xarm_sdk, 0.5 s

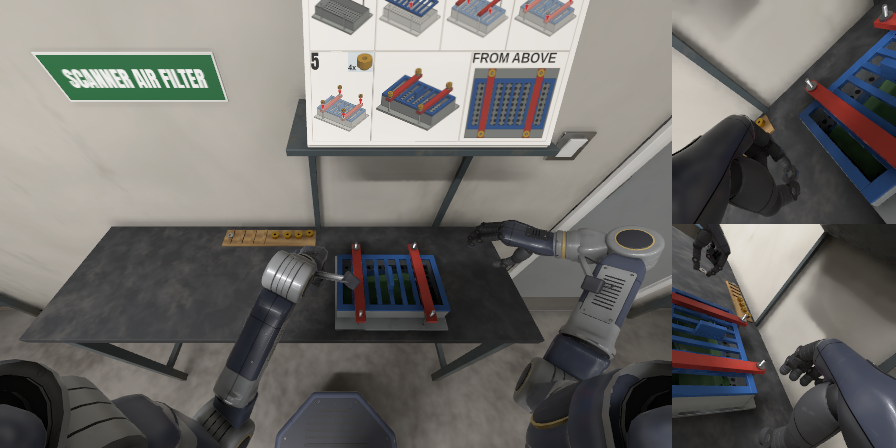R 453 -378 181, 21 31 -93, 53 76 38, 65, tips 15 7 124, 21 86 126, 4 87 125, -12 87 122, -28 89 109. L 414 44 130, 0 0 -100, -99 15 0, 7, tips 15 -31 125, 15 -62 125, 6 -45 63, -10 -43 56, -22 -42 51. Base. Head 0 49. Camera 111 -2 685, 66 0 -75, 0 -100 0
right.set_servo_cartesian([453.0, -378.2, 181.4, 157.9, -0.4, 145.1])
right.set_gripper_position(572)
right.move_thumb(14.6, 6.9, 124.4)
right.move_index(20.7, 86.2, 125.6)
right.move_middle(4.2, 86.6, 125.2)
right.move_ring(-12.5, 86.8, 121.9)
right.move_little(-27.9, 89.1, 109.3)
left.set_servo_cartesian([413.6, 44.3, 130.1, -179.8, 0.3, -98.7])
left.set_gripper_position(66)
left.move_thumb(14.9, -31.0, 124.6)
left.move_index(15.4, -61.9, 125.0)
left.move_middle(6.4, -44.9, 62.9)
left.move_ring(-9.9, -43.2, 56.1)
left.move_little(-21.9, -42.1, 51.1)
base.move(0.0, 0.0, 0.0)
head.move(0.1, 48.7)

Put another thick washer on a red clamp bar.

right.set_servo_cartesian([452.8, -378.1, 181.4, 157.9, -0.4, 145.1])
right.set_gripper_position(570)
right.move_thumb(14.5, 6.4, 124.3)
right.move_index(20.7, 85.9, 125.6)
right.move_middle(4.3, 86.6, 125.1)
right.move_ring(-12.5, 86.6, 121.8)
right.move_little(-27.9, 89.5, 109.0)
left.set_servo_cartesian([360.9, -40.1, 137.1, -180.1, -0.2, -116.0])
left.set_gripper_position(0)
left.move_thumb(15.6, -40.7, 121.6)
left.move_index(16.6, -53.8, 122.4)
left.move_middle(6.3, -44.9, 62.8)
left.move_ring(-10.1, -42.6, 55.6)
left.move_little(-21.4, -41.7, 51.0)
base.move(0.0, -0.1, 0.0)
